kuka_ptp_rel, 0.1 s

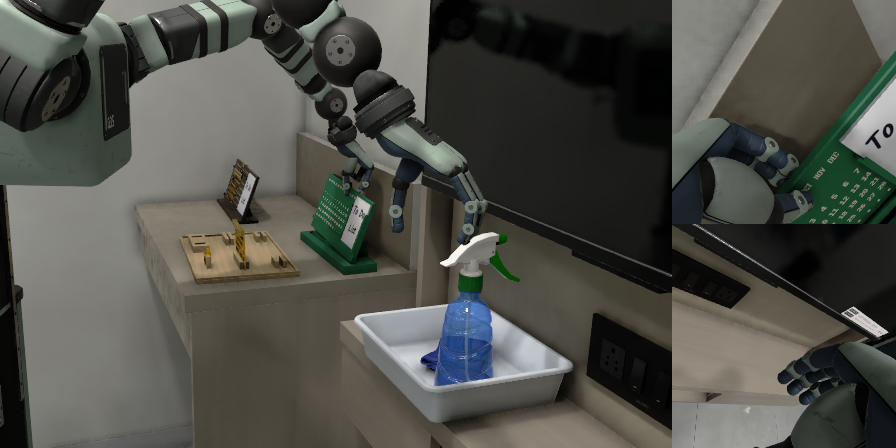R joints 150 2 -15 111 -1 -4 9, 538 -321 299, -1 1 -100, 93 -36 -1, 61, tips 13 3 105, 17 76 105, 3 76 105, -11 76 102. L joints 114 31 -38 67 -31 -18 -5, 495 566 142, -25 -4 -97, -93 -28 25, 4, tips 13 -30 104, 20 -46 105, 6 -45 106, -8 -36 47. Torso joints 780. Base. Camera 415 -1110 507, 3 97 -25, 100 -2 2

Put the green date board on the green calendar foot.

R: GRIP(61.0)
L: PTP_REL {A1 -0.18, A2 -0.09, A3 0.07, A4 0.40, A5 0.07, A6 0.48, A7 -0.11}
L: GRIP(0.0)
L: SET_ring({ring_x 0.0, ring_y -1.0, ring_z 0.1})
